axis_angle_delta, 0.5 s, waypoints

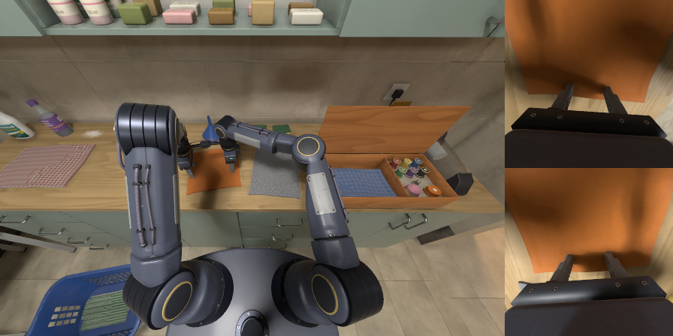R 550 101 19, 0 0 -100, 98 18 0, 61. L 516 283 19, 0 0 -100, -98 -18 0, 58. Base. Head 0 53. Camera 49 1 650, 60 0 -80, 0 -100 0

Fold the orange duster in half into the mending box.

right position: 0.0 0.0 -0.3; rotation: 0.03 -0.92 0.38 0.1; gripper: 5.8
left position: 0.0 0.1 -0.4
base: 0.0 0.0 0.0
